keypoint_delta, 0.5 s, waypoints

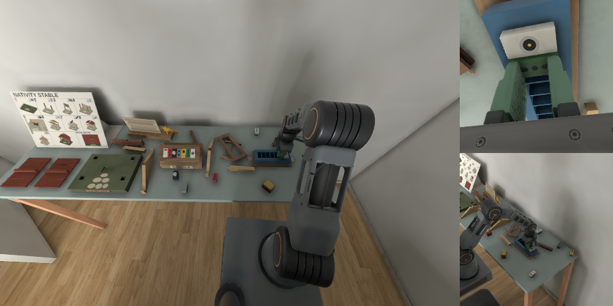R 262 623 489, 1 100 0, -2 0 -100, 25. Base. Head 4 52. Camera 691, 0 79 61, 100 0 0

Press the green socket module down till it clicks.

R500508501498501498499500498 B500500500
